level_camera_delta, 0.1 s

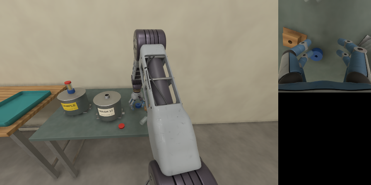R -17 553 688, 0 100 0, -90 0 -43, 70, tips 18 -43 147, 18 43 147, -18 43 147, -18 -43 147. Base. Head -42 31. Camera 613, 0 52 86, 100 0 0

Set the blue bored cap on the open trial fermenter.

R501500506500500500501t500500500i500500500m500500500r500500500 E501500
